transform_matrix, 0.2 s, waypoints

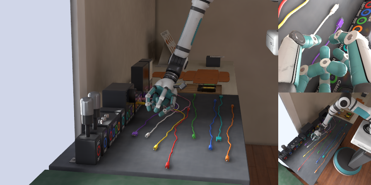R 619 300 67, 29 63 -72, 96 -20 21, 23, tips 0 -24 147, 25 -8 146, 15 21 146, 5 -7 131, 20 7 93. Base. Camera 360 1984 519, 19 -96 -21, -98 -19 0
matrix: 0.008 0.957 0.288 0.619 0.753 -0.195 0.628 0.300 0.658 0.212 -0.722 0.067; gripper: 0.023; thumb: 0.000 -0.024 0.147; index: 0.025 -0.008 0.146; middle: 0.015 0.021 0.146; ring: 0.005 -0.007 0.131; little: 0.020 0.007 0.093
base: 0.000 0.000 0.000

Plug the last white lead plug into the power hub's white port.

matrix: -0.106 0.976 0.189 0.624 0.746 -0.048 0.664 0.345 0.657 0.211 -0.723 0.065; thumb: 0.000 -0.024 0.146; index: 0.025 -0.008 0.147; ring: 0.005 -0.006 0.131; little: 0.019 0.006 0.093
